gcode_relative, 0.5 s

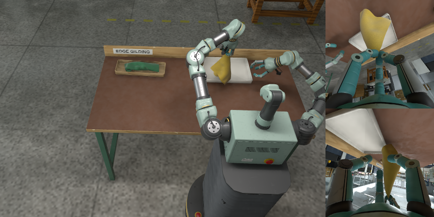R 612 -124 178, 33 63 -71, -75 63 21, 42, tips 0 -29 146, 25 14 147, -25 15 147. L 609 88 318, 36 0 -93, 0 100 0, 0, tips 0 4 146, 10 -6 147, -5 -5 146. Base. Camera -730 432 1360, 64 2 -77, 4 -100 1

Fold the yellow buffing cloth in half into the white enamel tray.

T1 G91 G1 X-38.3 Y-6.2 Z26.8 A8.4 B-11.3 C16.4 S42.1
T2 G91 G1 X-49.6 Y-20.0 Z82.3 A0.1 B1.0 C0.0 S11.0
